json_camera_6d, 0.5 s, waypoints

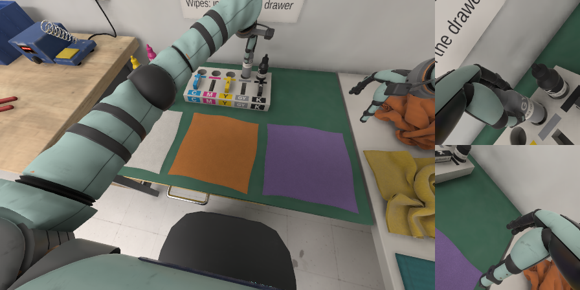R 367 -106 373, 5 46 89, 17 -88 45, 81, tips 13 -8 104, 18 86 105, 3 86 105. L 114 -323 529, 5 46 89, -37 83 -41, 28, tips 13 -17 105, 18 -58 105, 4 -58 105. Base. Head 10 48. Camera 1240, -5 -46 -89
{"right": {"position": [0.367, -0.106, 0.373], "rotation": [-0.985, -0.126, 0.120, 0.167, -0.878, 0.448], "gripper": 0.081, "thumb": [0.013, -0.008, 0.104], "index": [0.018, 0.086, 0.105], "middle": [0.003, 0.086, 0.105]}, "left": {"position": [0.114, -0.323, 0.529], "rotation": [0.928, 0.305, -0.211, -0.368, 0.834, -0.411], "gripper": 0.028, "thumb": [0.013, -0.017, 0.105], "index": [0.018, -0.058, 0.105], "middle": [0.004, -0.058, 0.105]}, "base": [0.000, 0.000, 0.000], "head": [0.174, 0.839]}

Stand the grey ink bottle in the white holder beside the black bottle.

{"right": {"position": [0.365, -0.107, 0.373], "rotation": [-0.985, -0.125, 0.121, 0.167, -0.878, 0.448], "gripper": 0.080, "thumb": [0.013, -0.008, 0.104], "index": [0.018, 0.086, 0.106], "middle": [0.003, 0.086, 0.105]}, "left": {"position": [0.115, -0.322, 0.531], "rotation": [0.933, 0.294, -0.209, -0.356, 0.841, -0.408], "gripper": 0.015, "thumb": [0.014, -0.035, 0.100], "index": [0.017, -0.048, 0.102], "middle": [0.003, -0.052, 0.103]}, "base": [0.000, 0.000, 0.000], "head": [0.174, 0.840]}
